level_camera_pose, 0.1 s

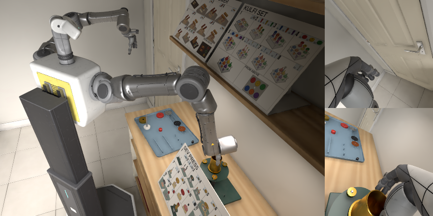R 291 896 787, 1 100 -1, 22 1 98, 61, tips 12 12 134, 26 89 136, 7 89 136, -11 45 68. L -206 595 1514, 0 100 0, -16 0 -99, 104, tips 9 10 133, 25 -112 135, 6 -113 135, -11 -113 131. Base. Camera 1083, 0 59 81, 100 -1 0
R573724447501600499522501598061t500500500i500500500m500500500r500500500 L449649629500600500484500401104t500500500i500500500m500500500r500500500 B500500500

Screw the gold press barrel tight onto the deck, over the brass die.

R573724447500600500480500598059m500499500r500498503
